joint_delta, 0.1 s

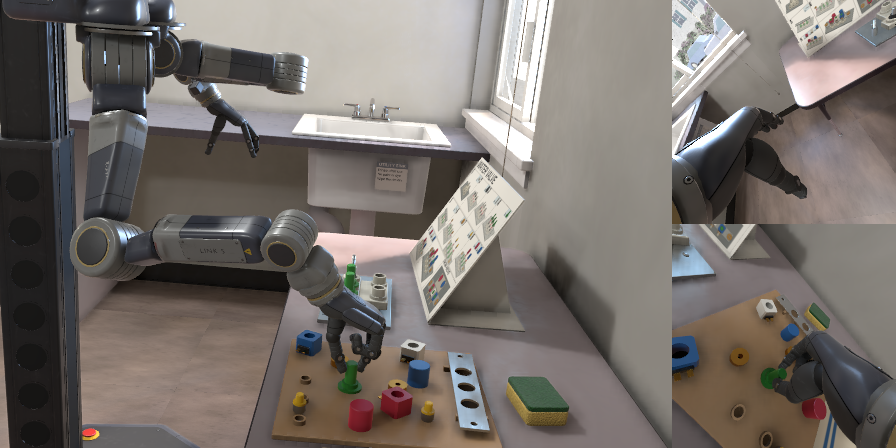R joints 79 28 -53 82 43 -68 -36, 470 -431 51, 0 0 -100, 99 14 0, 5, tips 15 31 124, 16 59 125, 6 44 71, -10 40 62, -21 39 56. L joints 16 83 99 123 -54 -114 -136, 244 437 205, 0 0 -100, -100 0 0, 96, tips 15 12 123, 21 -106 124, 4 -106 125, -13 -107 122, -28 -104 102. Torso joints 577. Base. Camera 305 -1387 556, 12 95 -28, 99 -10 8

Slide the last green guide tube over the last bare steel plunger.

R500500500500500500500495t501508497i501492498m500500498r500500497l500501498 B500500500
